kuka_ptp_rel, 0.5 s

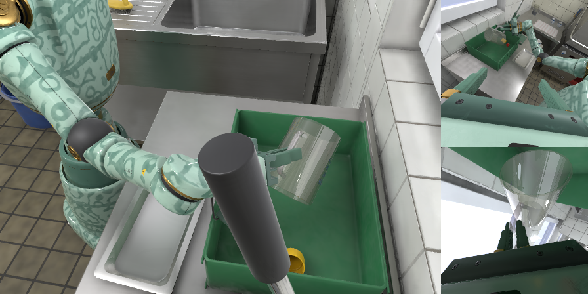R joints 51 20 23 66 -140 92 57, 678 -377 225, 77 61 -20, -61 58 -54, 9. L joints 84 42 -32 129 -110 94 -9, 377 71 430, 28 -79 -54, -93 -36 4, 110. Torso joints 347. Camera 643 -813 688, -14 68 -72, 98 18 -2

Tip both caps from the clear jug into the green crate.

R: PTP_REL {A1 -1.78, A2 -2.20, A3 2.47, A4 1.36, A5 -0.61, A6 -2.74, A7 4.07}
R: GRIP(0.2)
L: PTP_REL {A1 0.00, A2 0.01, A3 0.02, A4 0.05, A5 0.00, A6 0.00, A7 0.04}
